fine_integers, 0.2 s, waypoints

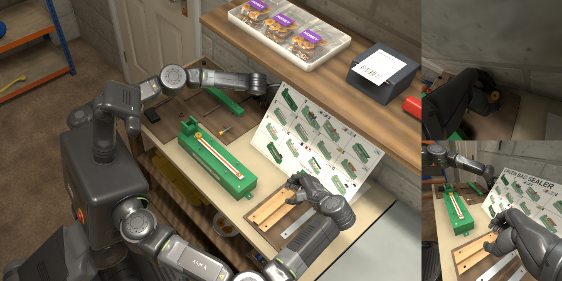R 522 -303 950, -28 44 -86, 64 75 17, 35, tips 15 22 124, 21 72 125, 4 72 125, -12 73 122, -28 74 109. L 764 157 826, 11 -8 -99, -58 -82 0, 37, tips 15 -21 124, 25 -73 125, 7 -72 125, -10 -40 66, -22 -39 59. Base. Camera -14 -746 2000, 32 55 -77, 86 -51 0
52191,-30278,95035,-8653,-25322,-4634,3482,1493,2189,12399,2097,7171,12512,405,7172,12528,-1242,7275,12173,-2751,7419,10939,76409,15744,82566,29486,-9366,2033,3667,1462,-2083,12445,2462,-7257,12474,670,-7244,12498,-987,-4018,6567,-2164,-3941,5932,0,0,0

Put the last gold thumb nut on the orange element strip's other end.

52201,-30274,95001,-8657,-25316,-4621,3500,1504,2157,12405,2095,7191,12516,407,7191,12534,-1245,7267,12176,-2747,7415,10941,76436,15801,81756,29378,-9457,1864,3858,1476,-2076,12447,2574,-7549,12470,673,-7247,12494,-990,-4023,6540,-2091,-3892,5945,-5,3,2
